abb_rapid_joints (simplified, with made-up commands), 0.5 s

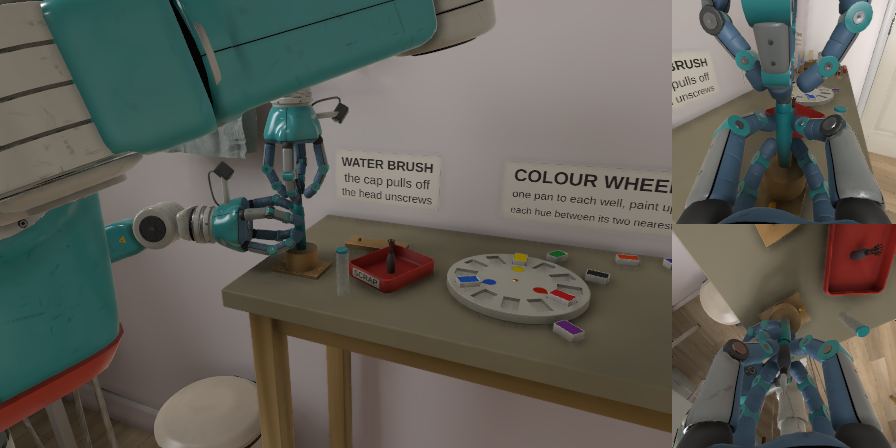R joints 98 48 -83 98 103 -83 -135, 458 -133 990, 0 -1 -100, -91 -41 1, 20, tips 0 -16 123, 17 0 123, 0 17 123, -17 0 123. L joints 28 7 -44 98 -147 20 -54, 456 -130 934, 50 -87 -1, -61 -36 71, 20, tips 0 16 122, 17 0 122, 0 -17 122, -17 0 122. Torso joints 424. Base. Camera -84 -558 1187, 78 51 -35, 54 -84 -3
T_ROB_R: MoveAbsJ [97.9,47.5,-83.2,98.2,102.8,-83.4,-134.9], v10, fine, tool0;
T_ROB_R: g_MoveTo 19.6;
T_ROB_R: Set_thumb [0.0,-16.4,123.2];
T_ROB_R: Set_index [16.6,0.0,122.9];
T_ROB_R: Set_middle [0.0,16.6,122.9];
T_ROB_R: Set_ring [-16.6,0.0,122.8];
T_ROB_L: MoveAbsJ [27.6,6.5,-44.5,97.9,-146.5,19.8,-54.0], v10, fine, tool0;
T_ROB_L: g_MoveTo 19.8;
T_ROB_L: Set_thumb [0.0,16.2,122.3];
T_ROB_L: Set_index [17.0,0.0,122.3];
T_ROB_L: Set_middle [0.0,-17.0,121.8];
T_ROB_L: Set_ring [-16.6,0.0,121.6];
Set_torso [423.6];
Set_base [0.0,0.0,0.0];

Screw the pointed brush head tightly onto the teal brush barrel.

T_ROB_R: MoveAbsJ [97.0,47.6,-81.9,98.5,101.9,-83.9,-160.2], v20, fine, tool0;
T_ROB_R: Set_thumb [0.0,-16.1,122.8];
T_ROB_R: Set_index [16.3,0.0,122.9];
T_ROB_R: Set_middle [0.0,16.7,122.8];
T_ROB_R: Set_ring [-16.7,0.0,122.8];
T_ROB_L: MoveAbsJ [27.6,6.5,-44.5,97.8,-146.5,19.7,-54.0], v10, fine, tool0;
T_ROB_L: g_MoveTo 5.1;
T_ROB_L: Set_thumb [2.0,-2.8,111.3];
T_ROB_L: Set_index [-9.1,6.0,106.2];
T_ROB_L: Set_middle [9.0,2.0,111.7];
T_ROB_L: Set_ring [2.4,7.0,110.7];
